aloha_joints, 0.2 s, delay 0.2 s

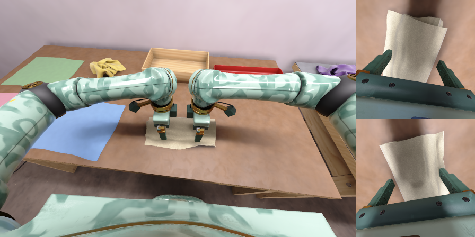R joints 88 24 -92 111 110 -107 32, 417 -55 45, 0 -1 -100, -100 -1 0, 102. L joints 79 26 -81 113 111 -119 36, 417 69 44, 0 0 -100, 100 2 0, 102. Torso joints 260. Base. Camera 169 4 480, 54 3 -84, 6 -100 0
[1.371, 0.452, -1.417, 1.974, 1.942, -2.081, 0.627, 0.93, 1.541, 0.411, -1.605, 1.943, 1.926, -1.867, 0.556, 0.93, 0.260, 0.000, 0.000, 0.000]

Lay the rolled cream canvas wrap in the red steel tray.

[1.310, 0.444, -1.412, 1.922, 1.863, -2.053, 0.560, 0.93, 1.486, 0.405, -1.610, 1.895, 1.859, -1.840, 0.507, 0.93, 0.260, 0.000, 0.000, 0.000]
